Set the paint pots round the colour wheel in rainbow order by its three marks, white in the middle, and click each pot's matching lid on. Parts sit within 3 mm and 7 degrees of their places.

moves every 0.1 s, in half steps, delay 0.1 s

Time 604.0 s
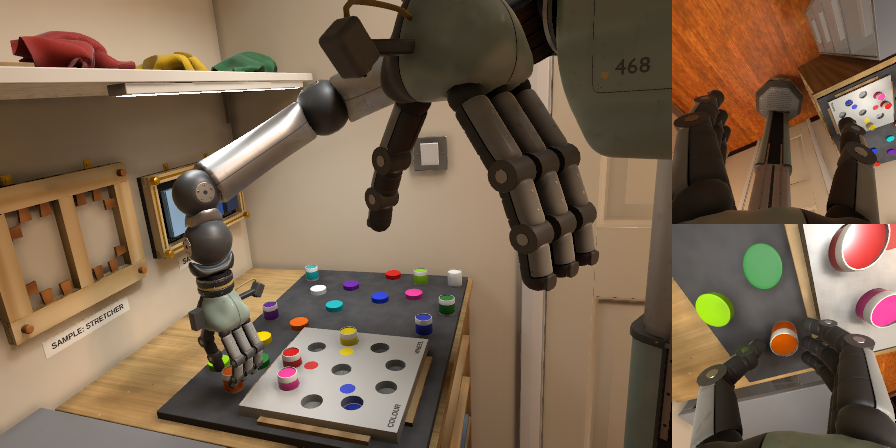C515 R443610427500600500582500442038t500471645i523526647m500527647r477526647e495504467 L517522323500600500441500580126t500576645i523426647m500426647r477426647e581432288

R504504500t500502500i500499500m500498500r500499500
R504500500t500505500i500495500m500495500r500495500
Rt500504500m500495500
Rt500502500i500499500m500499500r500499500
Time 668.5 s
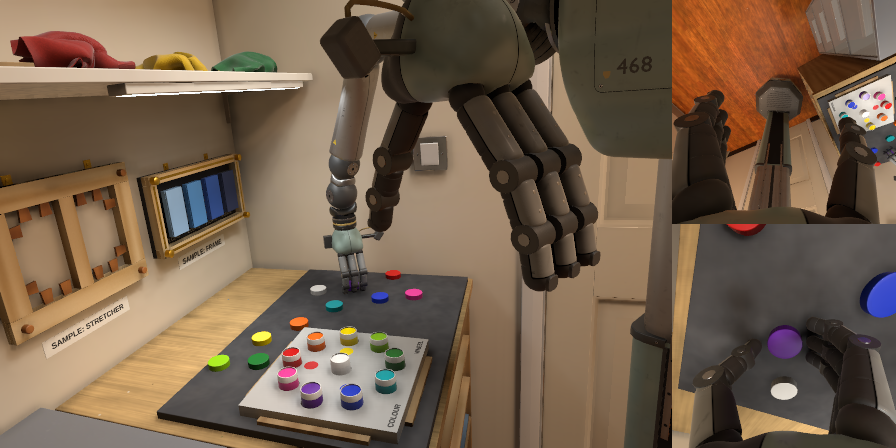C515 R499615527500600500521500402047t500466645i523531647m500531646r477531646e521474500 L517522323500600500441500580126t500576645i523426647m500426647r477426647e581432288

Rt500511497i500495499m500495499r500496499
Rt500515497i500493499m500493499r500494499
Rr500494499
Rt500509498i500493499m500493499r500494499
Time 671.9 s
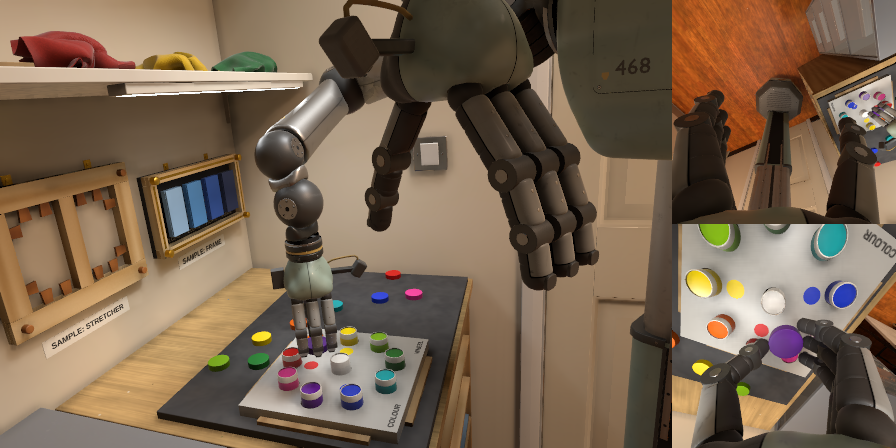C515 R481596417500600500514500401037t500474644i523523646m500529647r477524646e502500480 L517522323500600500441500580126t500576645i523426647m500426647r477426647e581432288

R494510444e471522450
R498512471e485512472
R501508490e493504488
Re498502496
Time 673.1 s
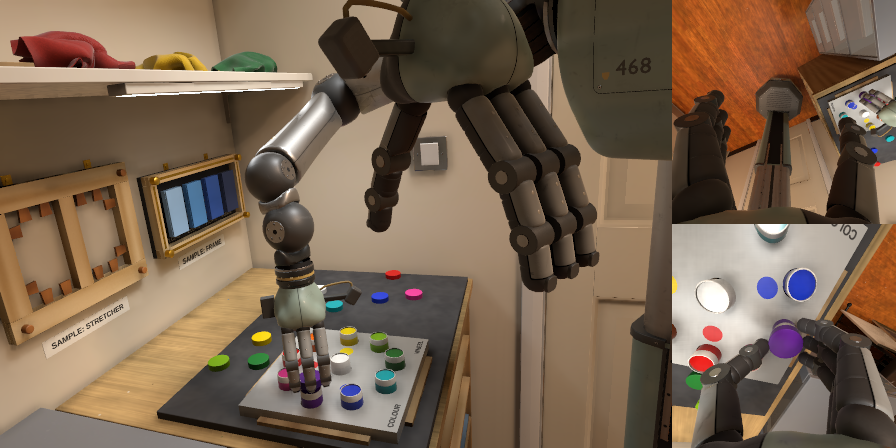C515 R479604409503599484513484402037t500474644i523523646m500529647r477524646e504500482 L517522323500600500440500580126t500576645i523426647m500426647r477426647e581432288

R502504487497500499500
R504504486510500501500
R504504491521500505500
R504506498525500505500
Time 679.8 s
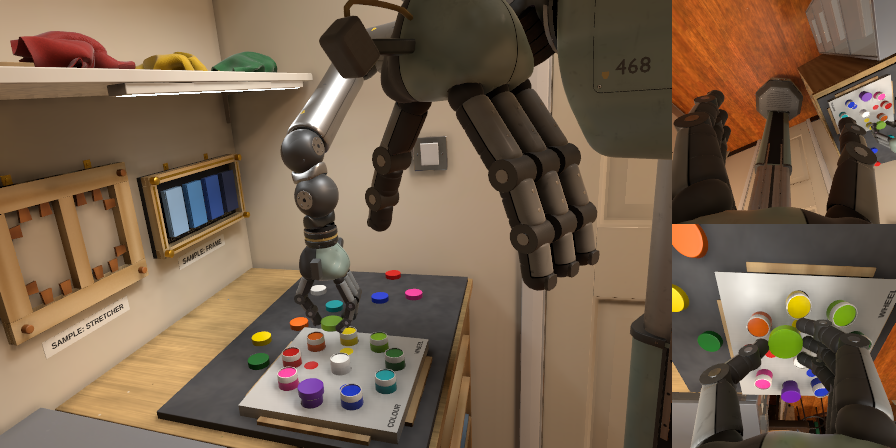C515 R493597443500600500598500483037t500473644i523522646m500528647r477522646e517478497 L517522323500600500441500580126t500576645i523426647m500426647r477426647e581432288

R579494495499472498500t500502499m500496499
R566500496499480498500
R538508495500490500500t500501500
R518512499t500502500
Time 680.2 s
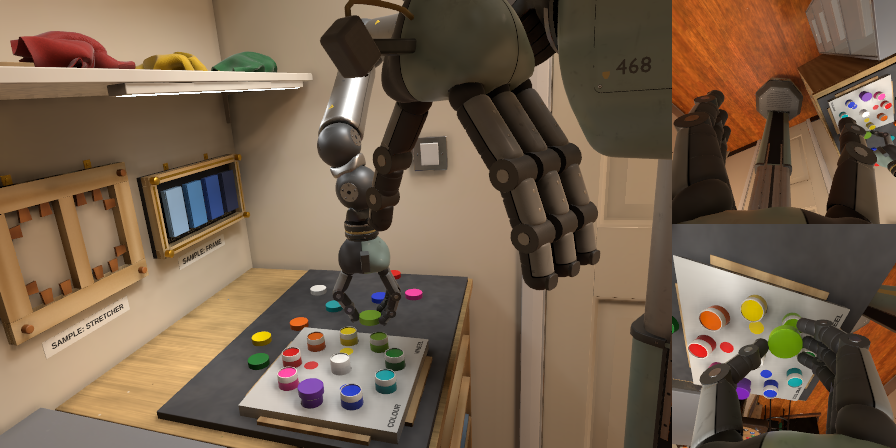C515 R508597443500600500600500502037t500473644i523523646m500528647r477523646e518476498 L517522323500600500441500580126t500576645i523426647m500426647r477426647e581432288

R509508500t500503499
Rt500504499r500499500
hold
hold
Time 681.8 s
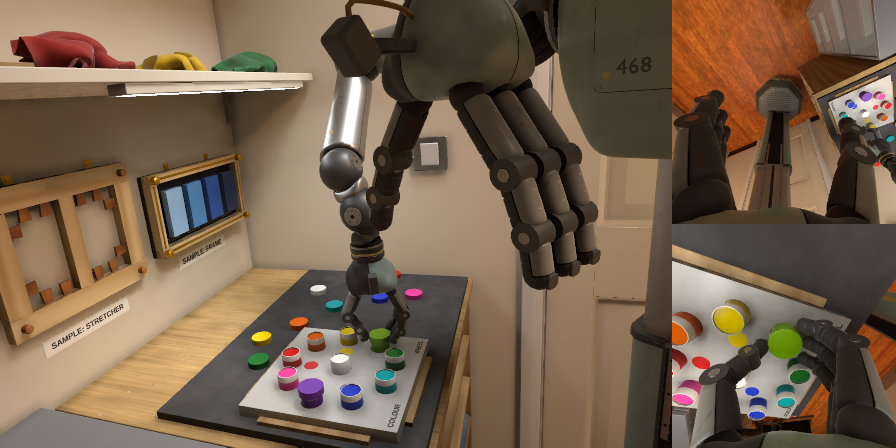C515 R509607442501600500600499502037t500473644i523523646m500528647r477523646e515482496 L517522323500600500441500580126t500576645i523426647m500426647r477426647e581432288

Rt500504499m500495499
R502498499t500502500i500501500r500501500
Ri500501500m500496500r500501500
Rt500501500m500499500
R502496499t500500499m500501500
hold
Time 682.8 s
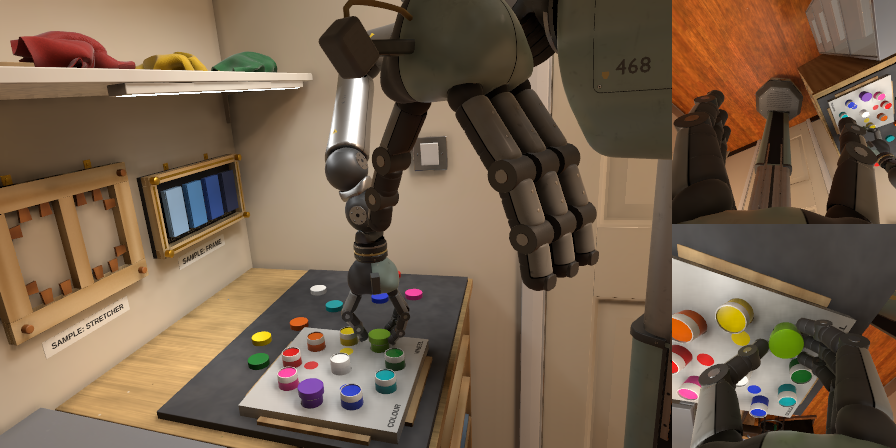C515 R509606442500600500600500502040t500472644i523524646m500531647r477524646e515481496 L517522323500600500441500580126t500576645i523426647m500426647r477426647e581432288

R504486503t500490501i500512501m500509500r500512501
R507480512t500488501i500514500m500510500r500514500
R515476528t500490501i500511500m500508500r500511500
R527482554t500493500m500504500
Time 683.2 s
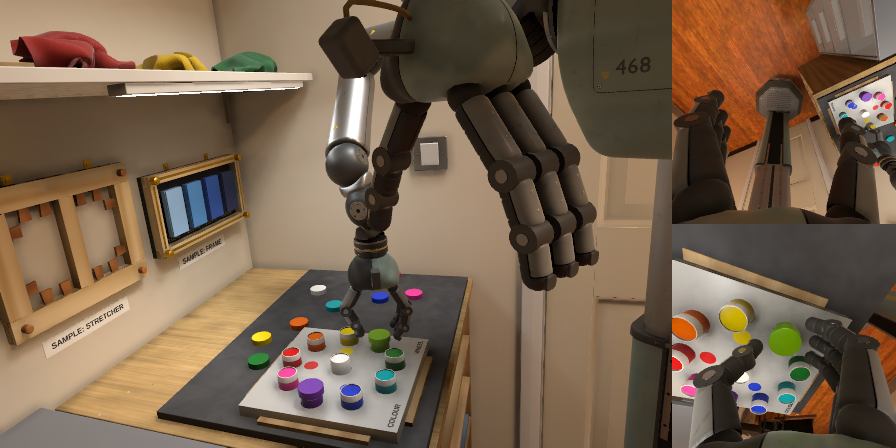C515 R510603444500600500600500502060t500462645i523537647m500540647r477537647e518476498 L517522323500600500441500580126t500576645i523426647m500426647r477426647e581432288

R537490576500498500500m500501500e539444522
R542498586500496500500m500499500
R541502592
R542506593500496500500
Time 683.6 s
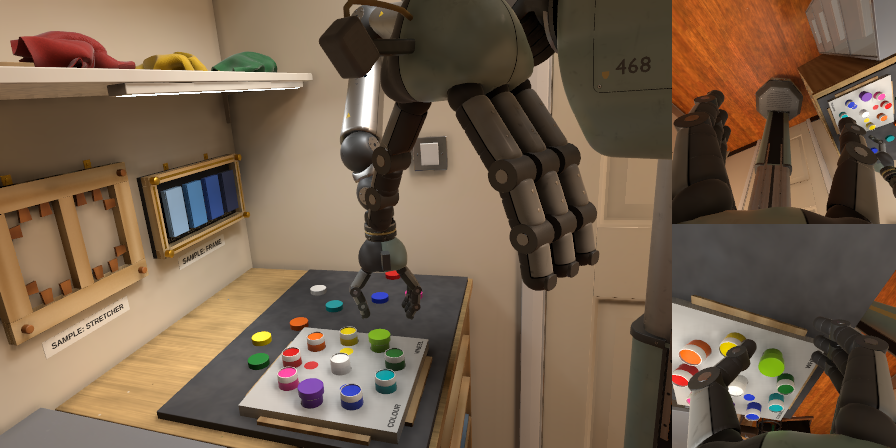C515 R517602461500600500600500504067t500457645i523541646m500542647r477541646e526464502 L517522323500600500441500580126t500576645i523426647m500426647r477426647e581432288

R542508591500494500500
R543508592
R542506589498496501500
R541508592498496501500
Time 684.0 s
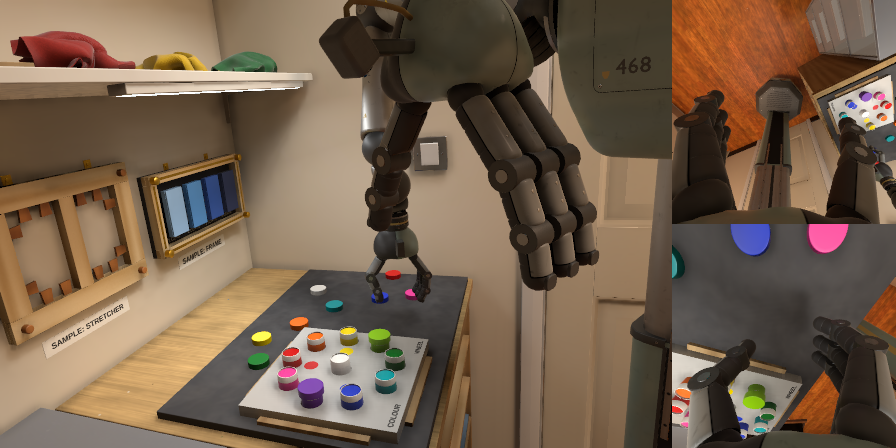C515 R526604482500600500600500507067t500457645i523541646m500542647r477541646e529457502 L517522323500600500441500580126t500576645i523426647m500426647r477426647e581432288

R540508590500496500500
R537510580500496500500
R531512565e500514504
R523514542
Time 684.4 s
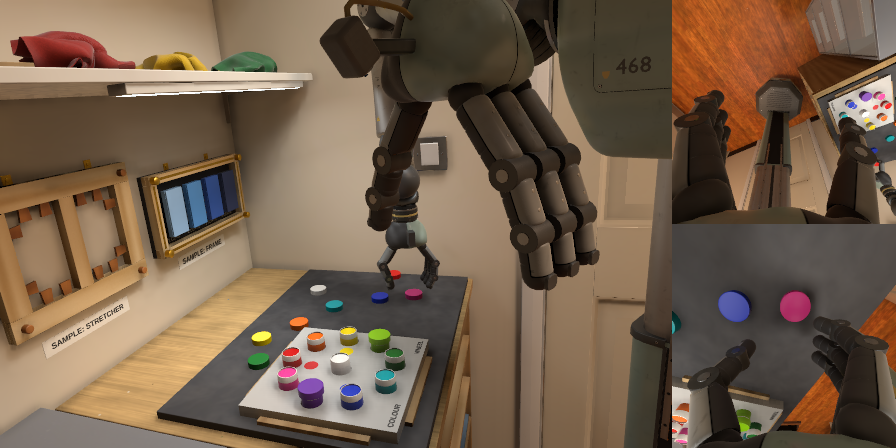C515 R534606500500600499599500510067t500457645i523541646m500542647r477541646e529458502 L517522323500600500441500580126t500576645i523426647m500426647r477426647e581432288

R512512523
R507508508
hold
hold
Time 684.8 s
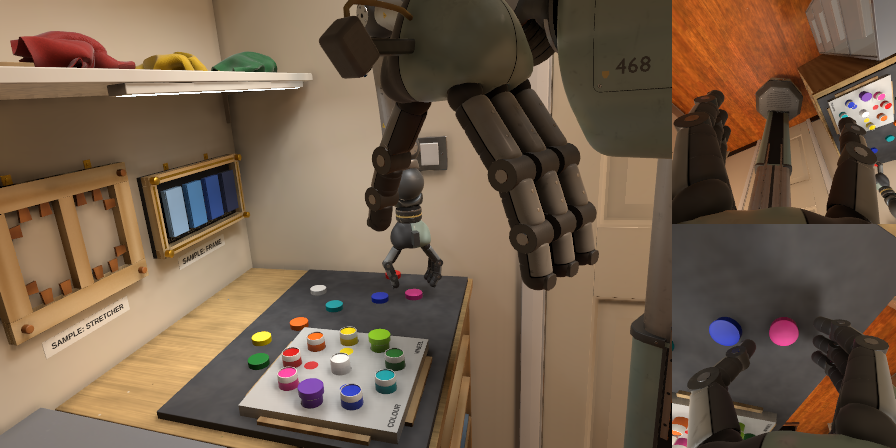C515 R536609505500600499599500510067t500457645i523541646m500542647r477541646e528461502 L517522323500600500441500580126t500576645i523426647m500426647r477426647e581432288

hold
R503498501
hold
R503500501t500502500i500498500m500498500r500498500
R502512499t500505500i500495500m500495500r500495500
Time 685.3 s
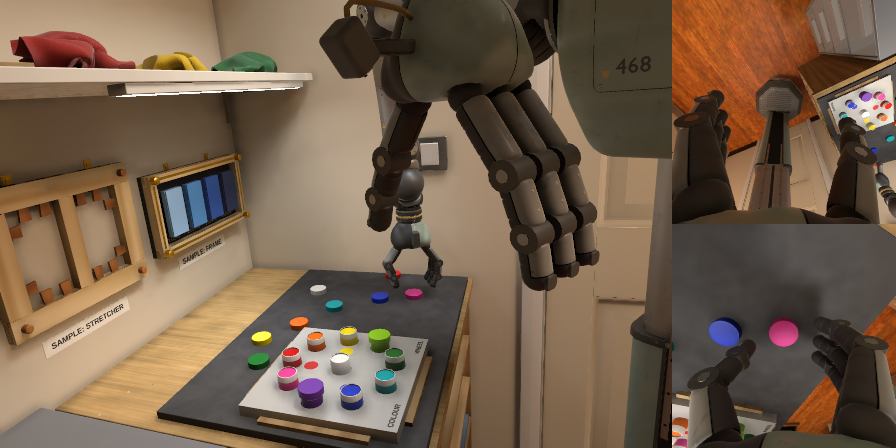C515 R536609505500600499599500510067t500457645i523541646m500542647r477541646e528461502 L517522323500600500441500580126t500576645i523426647m500426647r477426647e581432288

R502524499t500509500i500491500m500492500r500491500
R502528499t500511500i500489500m500489500r500489500
R503524501t500512500i500488500m500488500r500488500
R504518500t500502500i500499500m500499500r500499500
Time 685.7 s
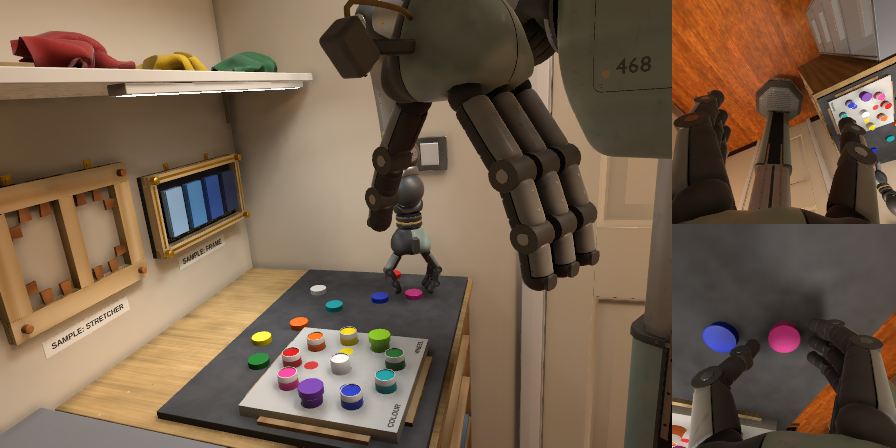C515 R536614505500600499599500510049t500466645i523532647m500533647r477532646e526467502 L517522323500600500441500580126t500576645i523426647m500426647r477426647e581432288

R504510500t500507498i500497499m500497499r500497499
Rt500502500i500498500m500497500r500498500
Rt500501500i500500501m500499500r500499500
Rt500505499i500498500m500497500r500498500
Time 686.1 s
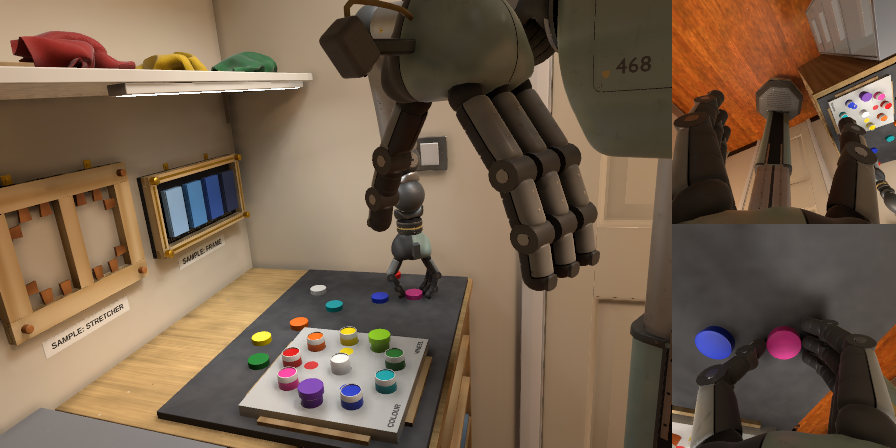C515 R536616505500600500599500510040t500470644i523528646m500528646r477528646e525468502 L517522323500600500441500580126t500576645i523426647m500426647r477426647e581432288

Rt500511498i500495499m500495499r500495499
Rt500513497i500494499m500493499r500494499
Rm500493499
R502494499i500495500m500491499r500496500
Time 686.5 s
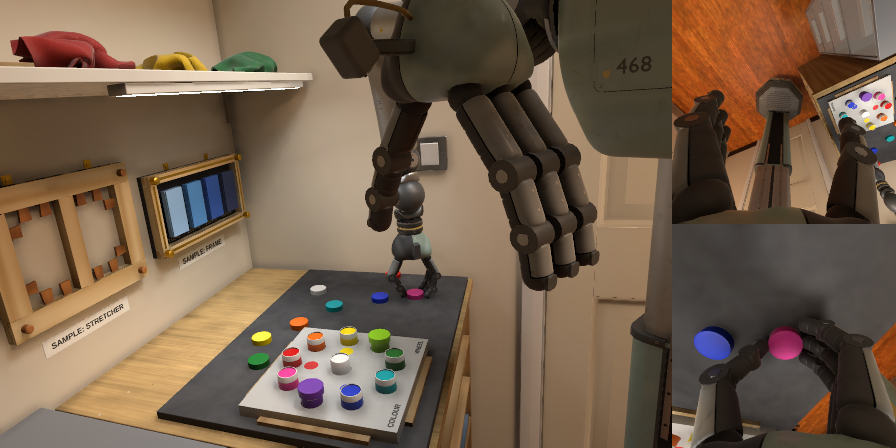C515 R536616505500600500599500510036t500475644i523523645m500529646r477523645e525468502 L517522323500600500441500580126t500576645i523426647m500426647r477426647e581432288

R501486497t500507498i500497500m500491499
R494474489t500503500i500500501m500492499r500500501
R485464476501498502500t500499501i500503501m500494499r500503501
R465462453t500499501i500504501
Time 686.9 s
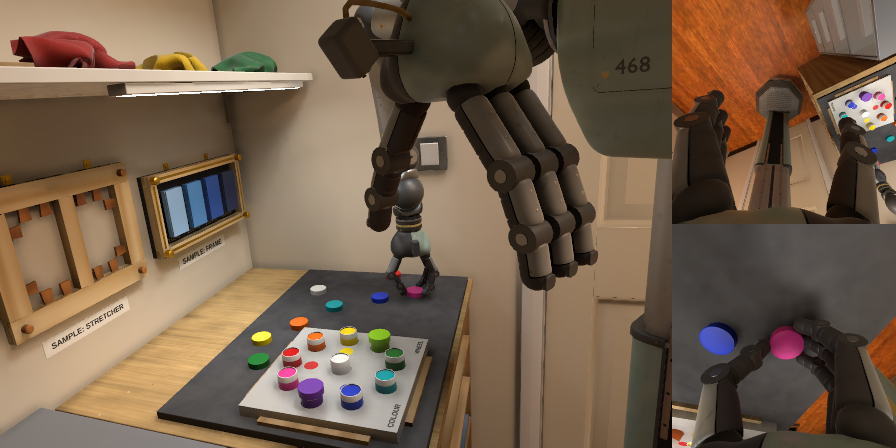C515 R535612504500600500599500511036t500475644i523521646m500530647r477522646e527462502 L517522323500600500441500580126t500576645i523426647m500426647r477426647e581432288

R449466432500496500500t500499500m500495499r500503500
R440472419500494500500e509484500
R436480416500492500500e503500501
R436484416500492500500t500502500e493514499
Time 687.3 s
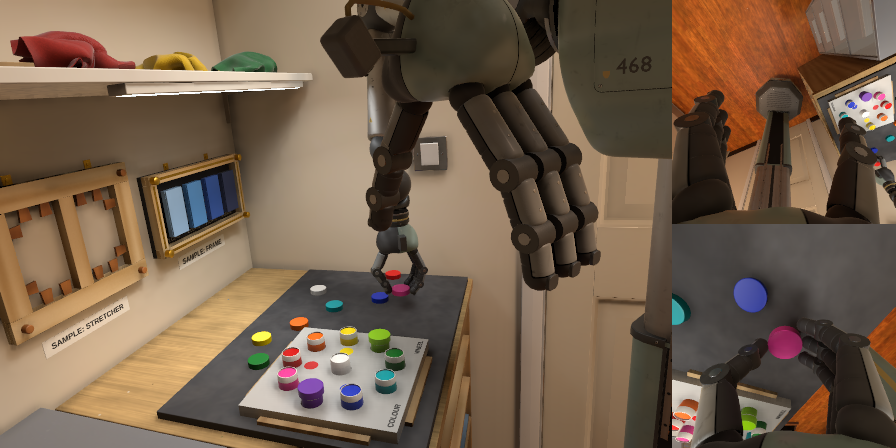C515 R523605488500600500599500514038t500472645i523524646m500528647r477525646e529458502 L517522323500600500440500580126t500576645i523426647m500426647r477426647e581432288

R439486417500492500500t500504499i500499500m500495499r500499500
R437486418500492500500t500505499
R435484415500492500500
R434484413500492500500
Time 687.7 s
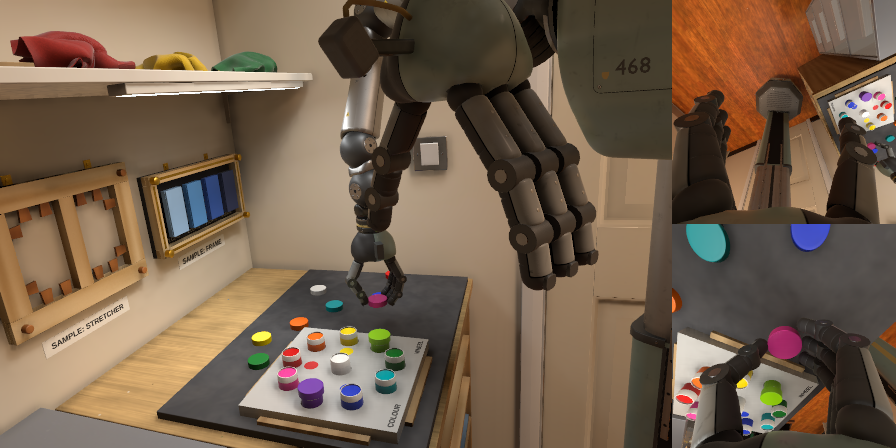C515 R508602470500600500598500520037t500473645i523523646m500528647r477524646e525464501 L517522323500600500441500580126t500576645i523426647m500426647r477426647e581432288

R434486413500492500500t500503500m500496500
R436486416500492500500
R436484416500492500500i500501500
R439486417500492500500t500502499m500496499r500501500
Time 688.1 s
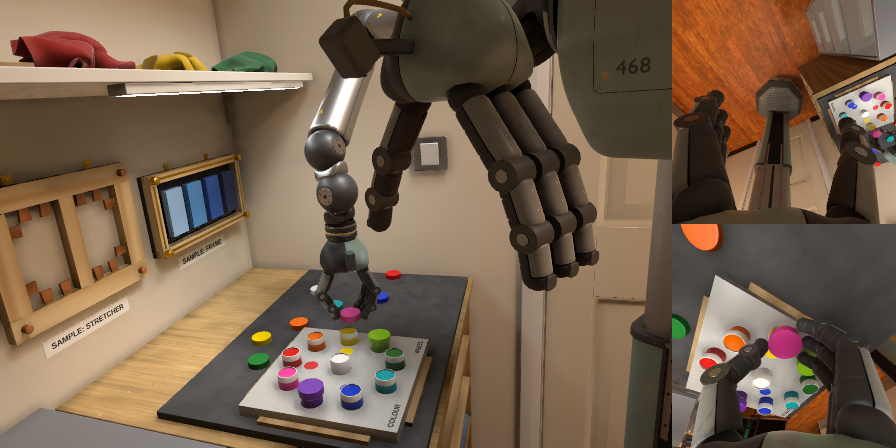C515 R493599451500600500596500526037t500473645i523523646m500528647r477524646e517476498 L517522323500600500441500580126t500576645i523426647m500426647r477426647e581432288

R438486415500492500500t500501499
R435484415501492502500i500501500
R437486418501492502500t500501500m500497499
R444492421t500503500m500496499e453560439
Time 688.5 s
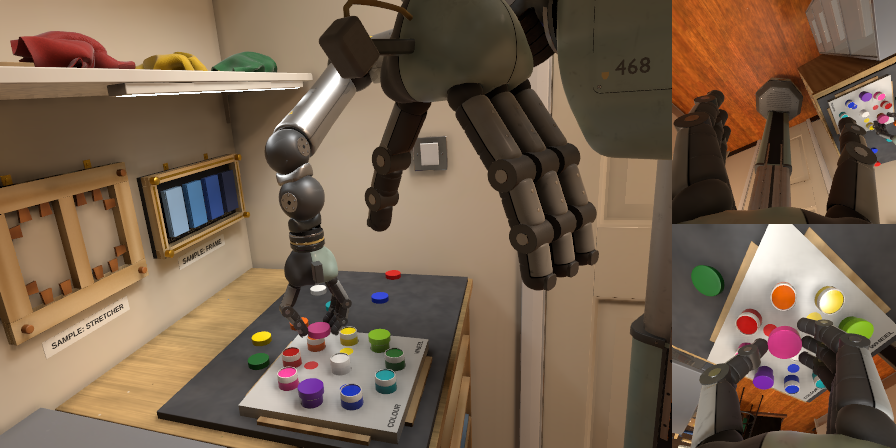C515 R478596432500600499595500532038t500472645i523524646m500528647r477525646e507491488 L517522323500600500441500580126t500576645i523426647m500426647r477426647e581432288

R453500434500496500500t500504499i500499500r500499500e459546441
R466508455
R486514478
R499508494501500502500
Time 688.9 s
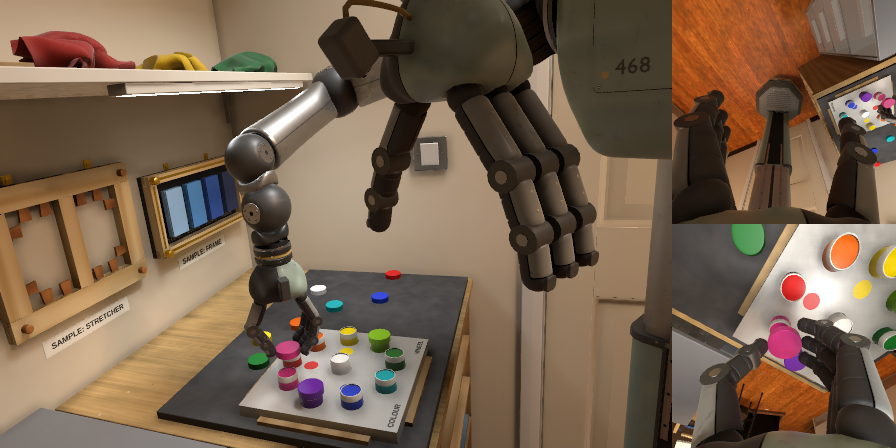C515 R469597420501600499594500535037t500473645i523523646m500528647r477524646e501498479 L516522323500600500441500580126t500576645i523426647m500426647r477426647e581432288

hold
Rt500502500
hold
Ri500501500
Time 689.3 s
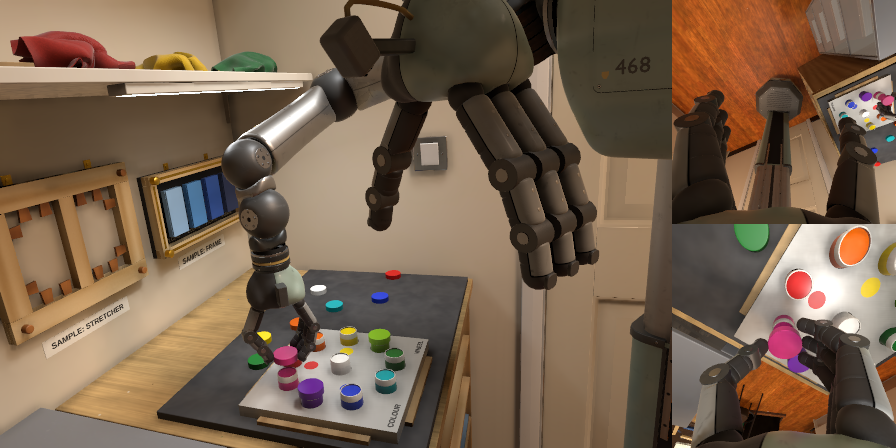C515 R468598420500600500594500535037t500473645i523523646m500528647r477524646e501499479 L517522323500600500441500580126t500576645i523426647m500426647r477426647e581432288

Rr500501500
R502502499499500503500
R505514502495500512500m500497499
R511526503491500521500
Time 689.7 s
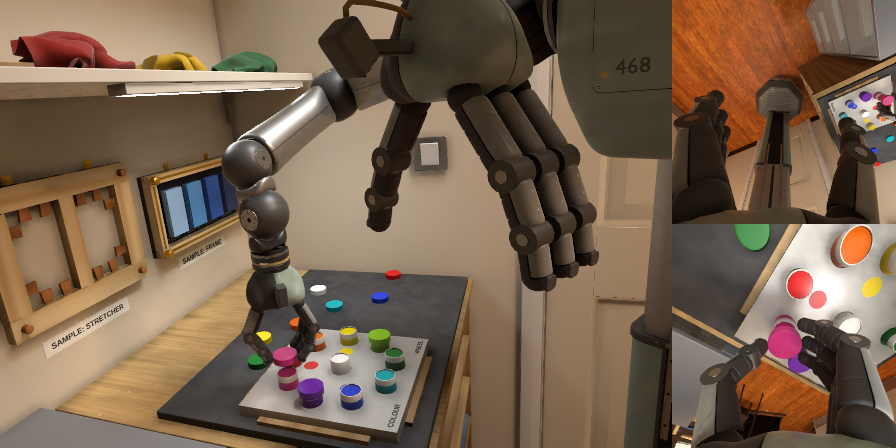C515 R468599419498600499594502535037t500472645i523524646m500528647r477524646e502498480 L517522323500600500440500580126t500576645i523426647m500426647r477426647e581432288

R513526502490500524500
R510518501493500520500m500496499
R499510498
R491504496
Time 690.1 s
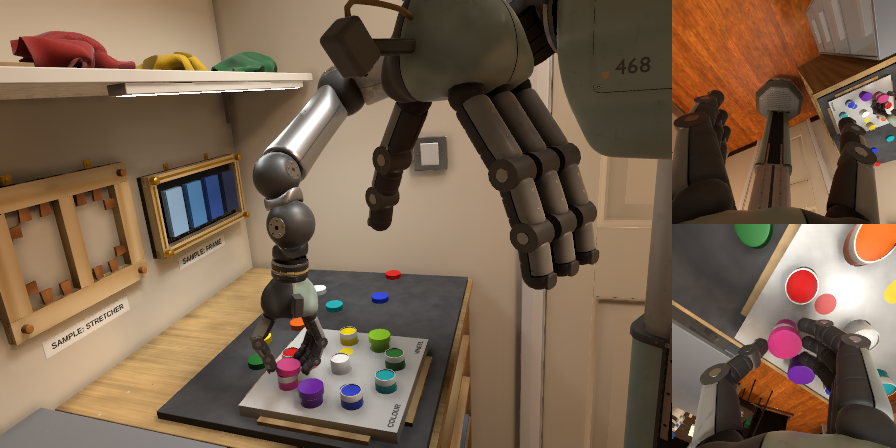C515 R470604420483598494592518534037t500472645i523524646m500528647r477525646e506497485 L517522323500600500441500580126t500576645i523426647m500426647r477426647e581432288

R492504493502500492500t500503499m500496500
R496506497507500483500
R499506498509500479500
R502504499509500479500
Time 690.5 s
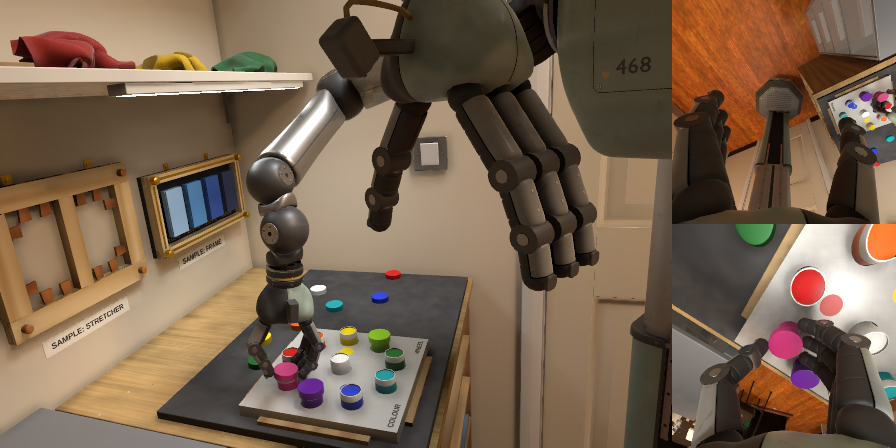C515 R468606419492600497593509535037t500473645i523524646m500529647r477525646e503501480 L517522323500600500440500580126t500576645i523426647m500426647r477426647e581432288

R502502499506500485500
R504500500
hold
Rm500495499r500499500
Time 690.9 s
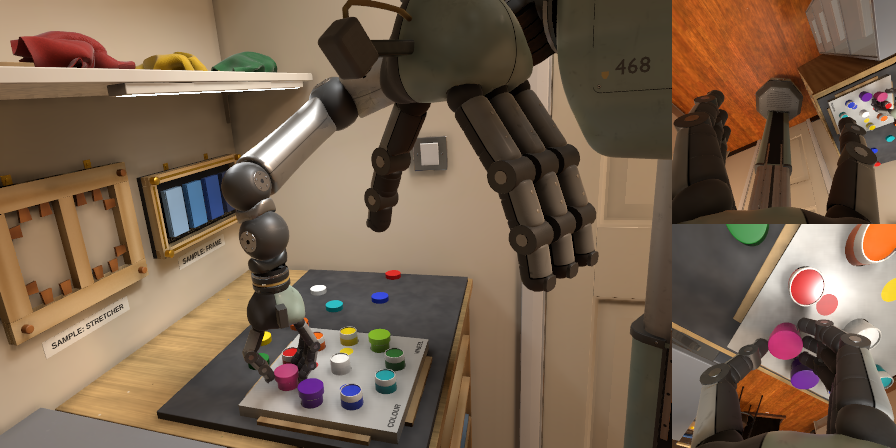C515 R468607419501600500594500535037t500473645i523524646m500528647r477525646e501503477 L517522323500600500441500580126t500576645i523426647m500426647r477426647e581432288

Rt500502500m500496499
R503498501t500501500m500499500r500499500
Rt500499500m500501500r500501500
Ri500501500r500502500
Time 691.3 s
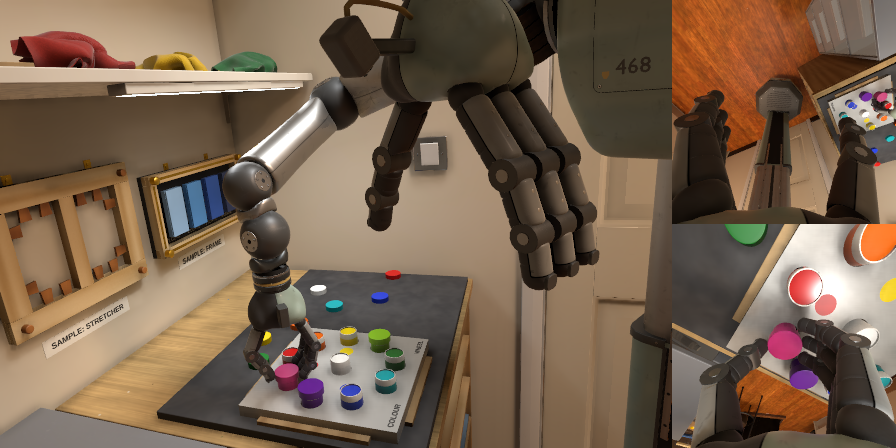C515 R468607419500600500594500535039t500472645i523524646m500529647r477524646e501503477 L517522323500600500440500580126t500576645i523426647m500426647r477426647e581432288

Rt500499500i500502500m500501500
R503496501t500499500m500501500r500502500
Rt500497500i500504500m500503500r500504500
R504492498t500493500i500508500m500506500r500507500
R503486501t500490500i500511500m500509500r500510500
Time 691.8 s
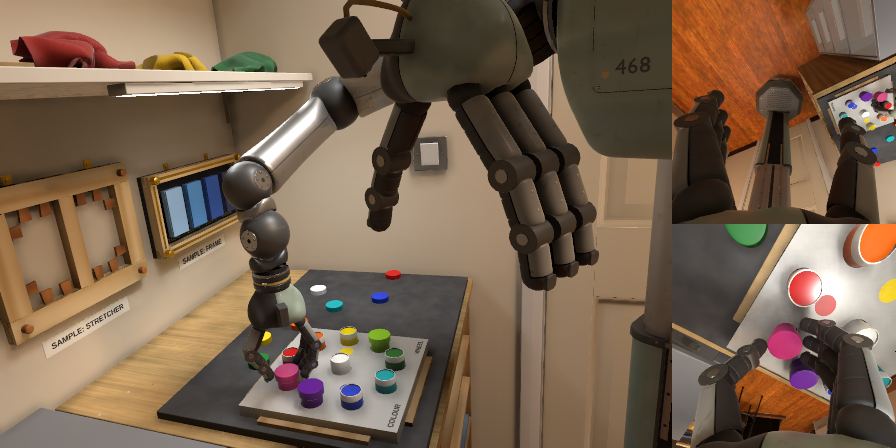C515 R468606419500600500594500535044t500469645i523529647m500532647r477529646e501502477 L517522323500600500441500580126t500576645i523426647m500426647r477426647e581432288

R502478512t500488500i500512500m500511500r500512500
R503474526i500509500r500510500
R503478551500494500500t500494500i500506500m500504499
R504486575500486500500
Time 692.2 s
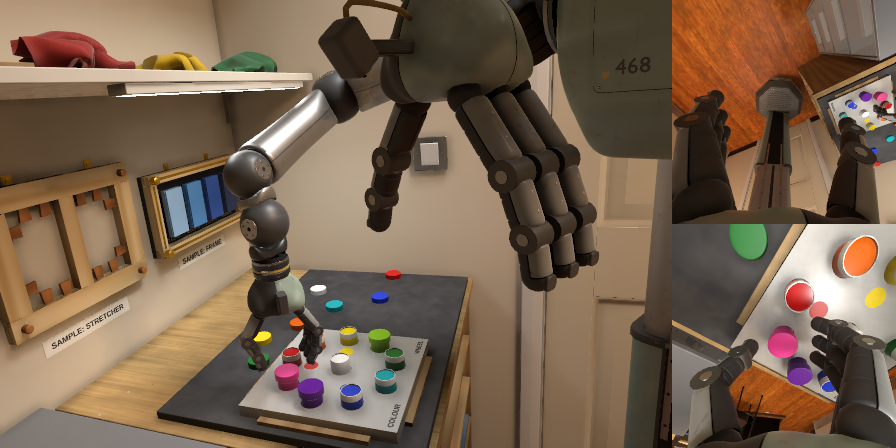C515 R468602425500600500593500536065t500459645i523540647m500542647r477540646e503498482 L517522323500600500441500580126t500576645i523426647m500426647r477426647e581432288

R503494589500476500500t500498500
R502498592498470501500
R501500595498468501500
R503502594500468500500
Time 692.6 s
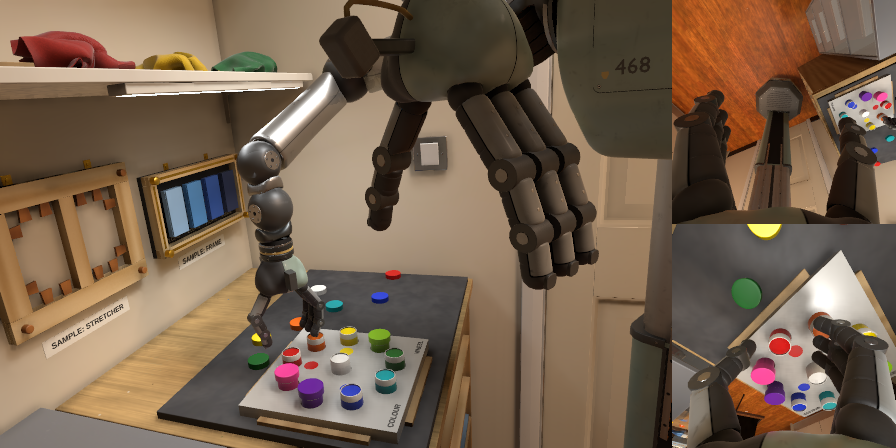C515 R468601446500600500584500555066t500457645i523541647m500542646r477541646e510488491 L517522323500600500441500580126t500576645i523426647m500426647r477426647e581432288

R504502591500468500500
R503502594501468502500
R502504592501468502500
R502508592500468500500
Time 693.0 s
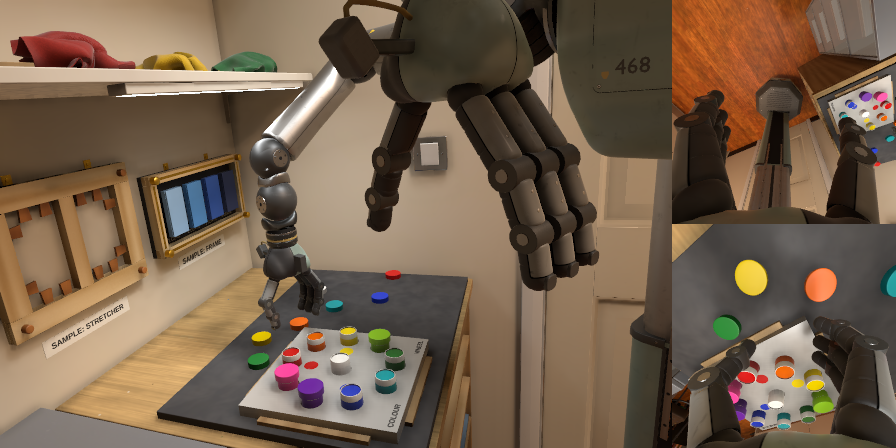C515 R468603467500600500568500574066t500457645i523541647m500542646r477541646e515480496 L517522323500600500441500580126t500576645i523426647m500426647r477426647e581432288

R503516576498474501500
R502522558498482501500
R502522533500490500500
R502518512
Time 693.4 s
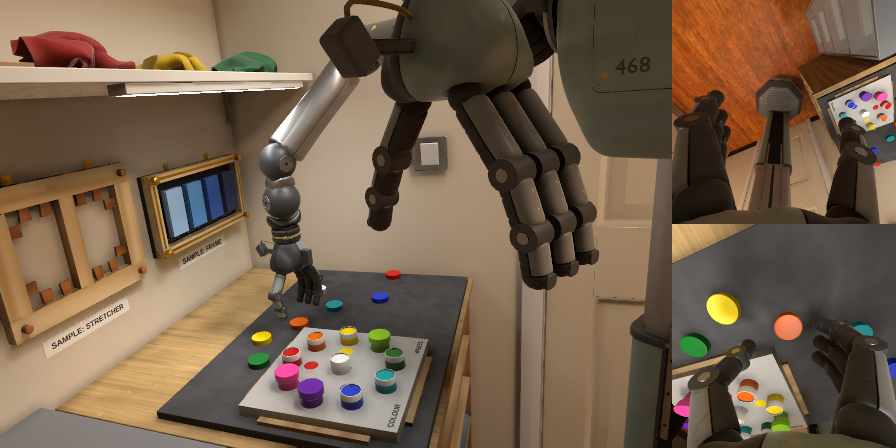C515 R468607480500600499556500583067t500457645i523541647m500542646r477541646e516479497 L517522323500600500441500580126t500576645i523426647m500426647r477426647e581432288

hold
R504500500
hold
hold
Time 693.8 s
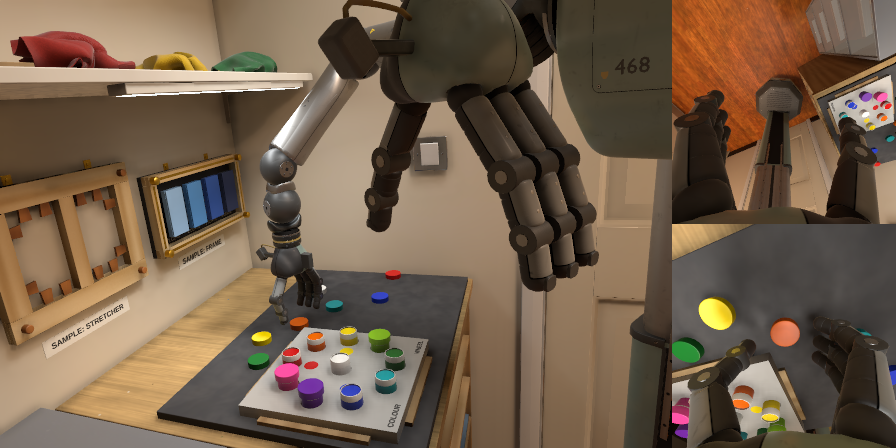C515 R468609480500600500556500583067t500457645i523541647m500542646r477541646e516480497 L517522323500600500441500580126t500576645i523426647m500426647r477426647e581432288

hold
hold
R503512501t500504500i500497500m500496500r500496500
R503526501t500507500i500493500m500493500r500493500
R504528500t500510500i500490500m500490500r500490500
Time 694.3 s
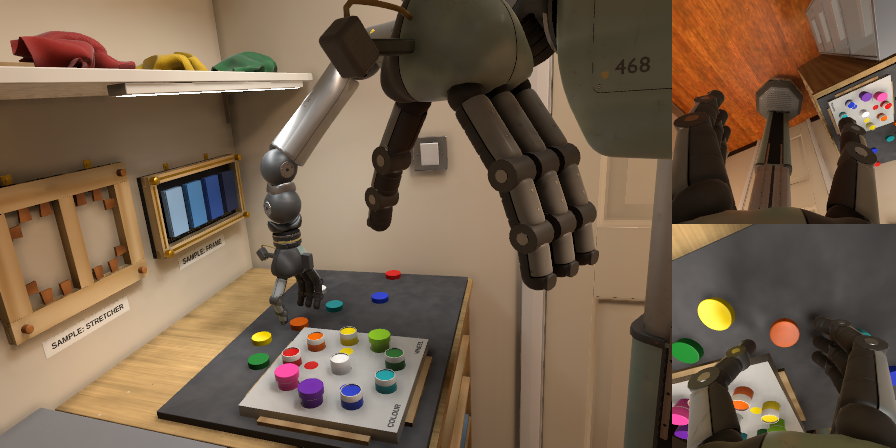C515 R468611481500600500556500583064t500458645i523540647m500540646r477540646e515482496 L517522323500600500441500580126t500576645i523426647m500426647r477426647e581432288

R504522498t500512500i500488500m500489500r500489500
R502516499t500505500i500497500m500497500r500497500
R504510500t500505499i500498500m500498500r500498500
Rt500509498i500496499m500495499r500495499
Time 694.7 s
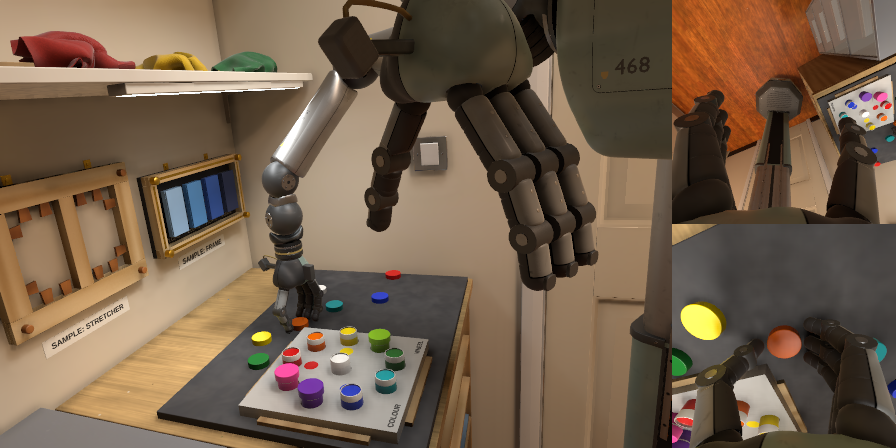C515 R468615481500600500556500583045t500468645i523530646m500531646r477531646e514484495 L517522323500600500441500580126t500576645i523426647m500426647r477426647e581432288

Rt500513497i500493499m500492499r500492499
R502502499t500512497i500493499
Rt500510497i500493499m500492499r500494499
Rt500509498i500495500m500490499r500495500
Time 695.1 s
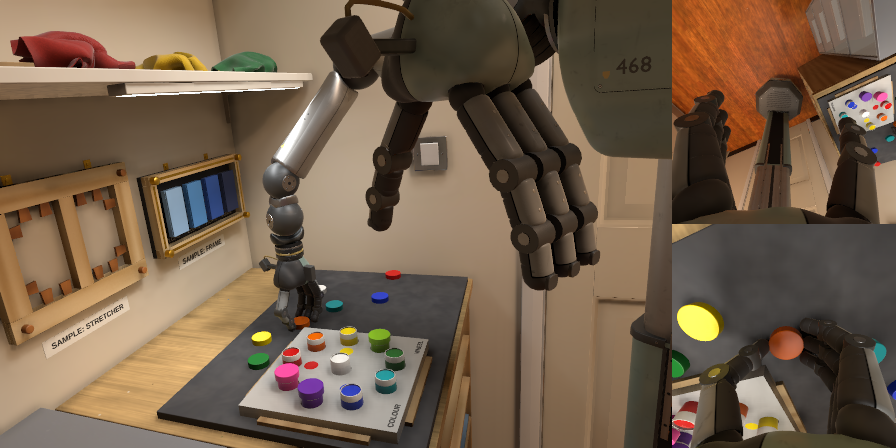C515 R468616481500600500556500583036t500475643i523524645m500530646r477524646e514485495 L517522323500600500441500580126t500576645i523426647m500426647r477426647e581432288

R502500499t500508499m500491499
R502494499t500506499
R504486498
R506474494t500503499i500501500m500491499r500501500
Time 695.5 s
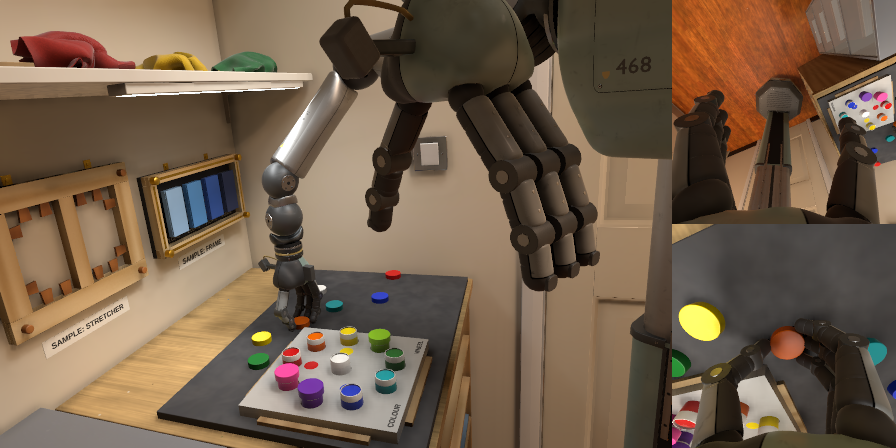C515 R468615480500600500556500583036t500476644i523521645m500530646r477521646e514484495 L517522323500600500441500580126t500576645i523426647m500426647r477426647e581432288

R508464485t500501500i500502501m500492499
R515456465500492500500t500500501i500503501m500493499r500502500
R521452447500482500500t500500501m500494499r500502500
R525454434500472500500
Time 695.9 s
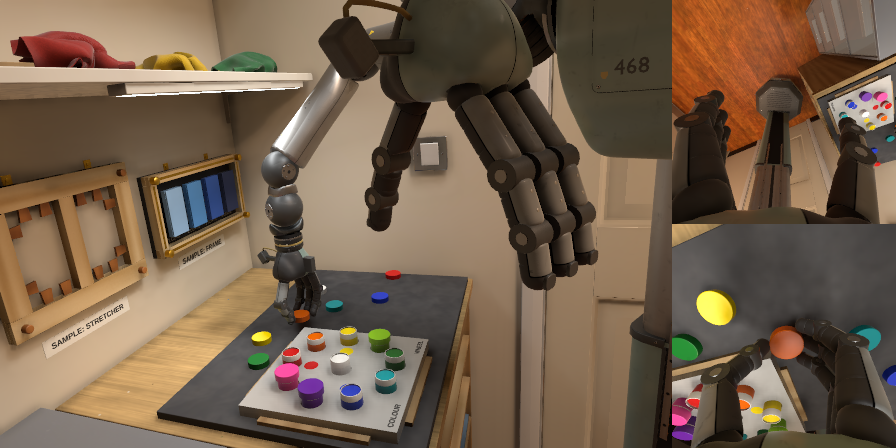C515 R470607475500600500552500585037t500474645i523523646m500529647r477522646e516478497 L517522323500600500441500580126t500576645i523426647m500426647r477426647e581432288

R528458426500466500500t500501499i500502500r500502500
R529464423500464500500t500501499m500496499
R530468425500464500500
R527478433500470500500t500503499
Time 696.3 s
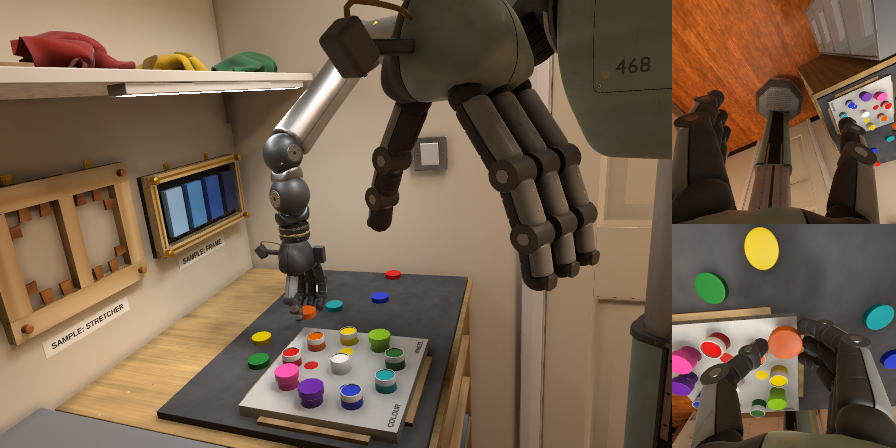C515 R476599459500600500529500596038t500472645i523524646m500528647r477524646e516477497 L517522323500600500441500580126t500576645i523426647m500426647r477426647e581432288

R521488447500478500500t500504499i500499500m500496500r500499500
R514500463
R508508482
hold
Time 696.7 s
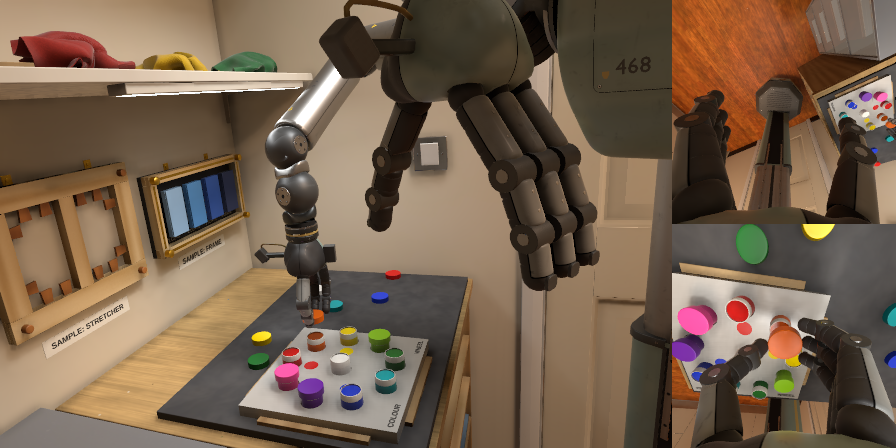C515 R479597449500600500516500599037t500473645i523524646m500528647r477524646e514480495 L517522323500600500441500580126t500576645i523426647m500426647r477426647e581432288

hold
hold
hold
hold
R504514503488500502500
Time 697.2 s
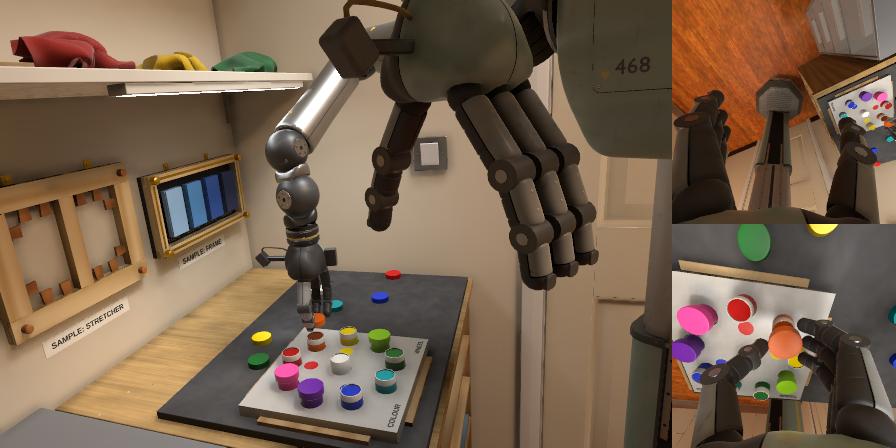C515 R479598448500600500516500599037t500473645i523524646m500528647r477524646e514480495 L517522323500600500441500580126t500576645i523426647m500426647r477426647e581432288

R502530508478500505500
R503528510478500505500
R503518505482500505500
R503510496490500503500
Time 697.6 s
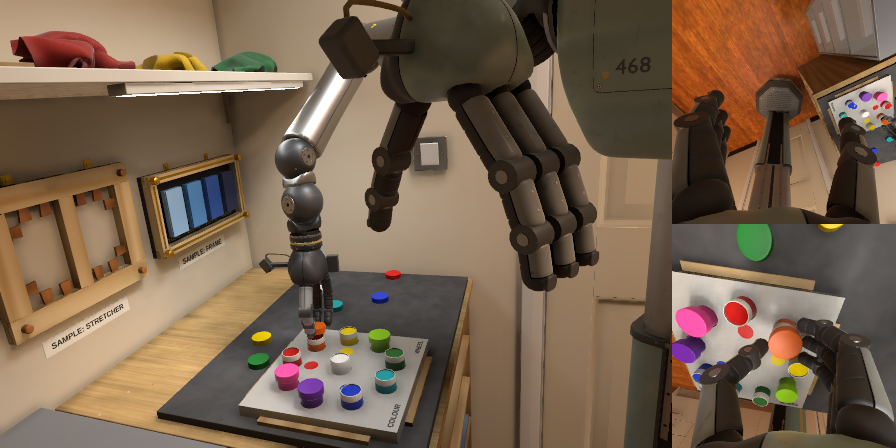C515 R479604449497599487516514598037t500473645i523524646m500528647r477524646e517477497 L517522323500600500440500580126t500576645i523426647m500426647r477426647e581432288

R501502490498500501500
R500502488508500498500
R501506493517500498500
R502508499520500496500
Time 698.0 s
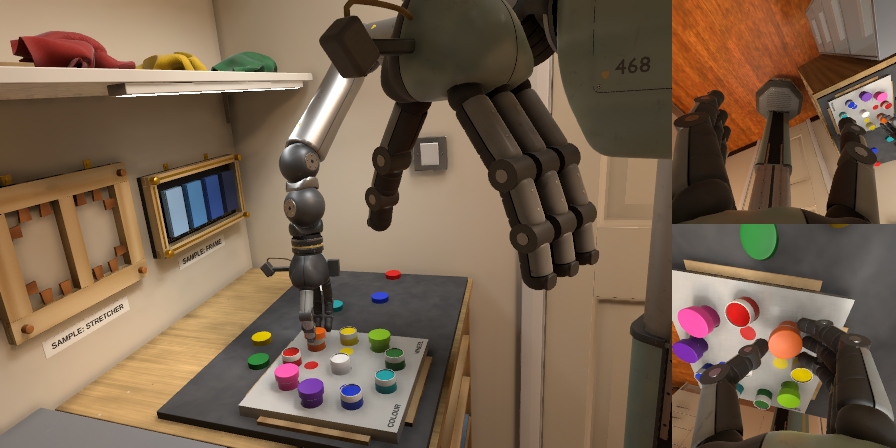C515 R479605448498599488516512598037t500473645i523524646m500529647r477524646e515480496 L517522323500600500441500580126t500576645i523426647m500426647r477426647e581432288

R503506501520500496500
hold
R503498501504500500500
R503498501
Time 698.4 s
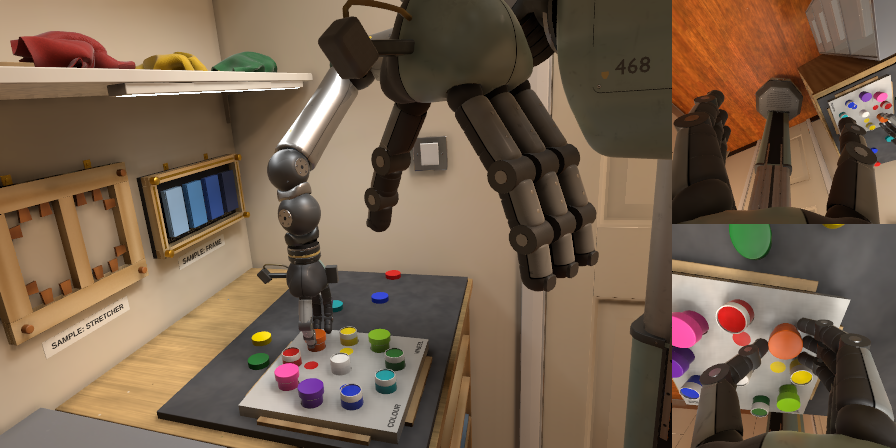C515 R479606448500600499516501599037t500473645i523524646m500528647r477524646e513485494 L516522323500600500441500580126t500576645i523426647m500426647r477426647e581432288

hold
Rt500502500m500496499
Rt500501500m500499500
Rt500499500m500501500
